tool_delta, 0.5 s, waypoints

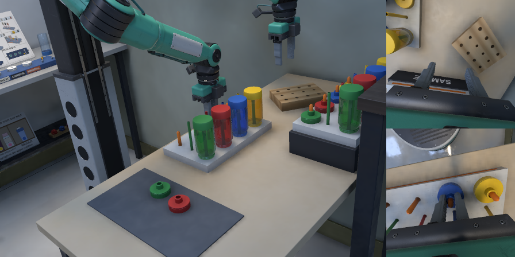R -3 573 1174, 0 100 -1, 69 1 72, 17. L 247 430 1257, 0 100 1, 69 -1 73, 60. Base. Camera 626, -5 46 89, 99 11 0

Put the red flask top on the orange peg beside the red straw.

R500500497500500500512 L500500500
